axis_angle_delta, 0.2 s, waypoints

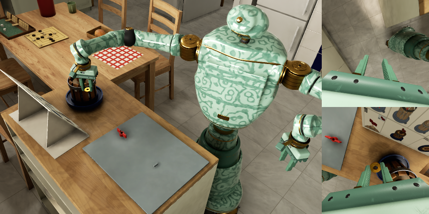R 384 -628 185, 0 0 -100, 31 -95 0, 29. L 382 300 149, 1 -1 -100, -81 -59 0, 40. Base. Camera 1224 116 1033, -69 -29 -66, -42 91 4

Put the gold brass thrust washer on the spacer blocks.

right position: -3.3 -3.9 1.8; rotation: 0.40 0.60 -0.69 0.5; gripper: 0.0
left position: 0.0 0.0 -0.1; rotation: -0.65 -0.76 -0.10 0.4
base: 0.0 0.0 0.0
